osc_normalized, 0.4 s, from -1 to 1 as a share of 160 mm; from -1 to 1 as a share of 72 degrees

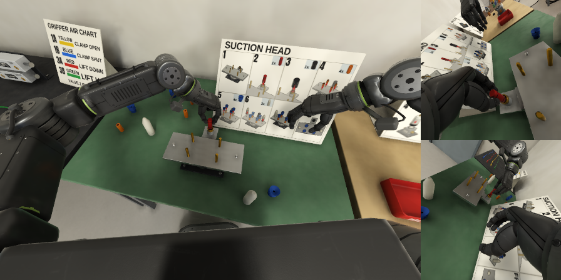R 377 -282 157, 0 0 -100, 46 89 0, 38, tips 13 14 104, 20 64 106, 5 65 105, -8 34 55, -18 33 50. L 463 -28 104, -5 -1 -100, -8 100 0, 9, tips 12 -26 105, 20 -49 106, 6 -45 105, -8 -34 51, -18 -34 46. Base. Camera 124 -6 506, 54 -3 -84, -7 -100 0

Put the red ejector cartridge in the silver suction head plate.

[0.000, 0.000, 0.000, 0.000, 0.000, 0.000, 0.06, 0.000, 0.000, 0.000, 0.000, 0.000, 0.000, 0.000, 0.000, 0.000, 0.000, 0.000, 0.000, 0.000, 0.000, 0.000, -0.008, -0.005, -0.007, 0.002, 0.005, 0.000, 1.00, 0.000, 0.000, 0.000, 0.000, 0.000, 0.000, 0.000, 0.000, 0.000, 0.000, 0.000, 0.000, 0.000, 0.000, 0.000, 0.000, 0.000, 0.000]
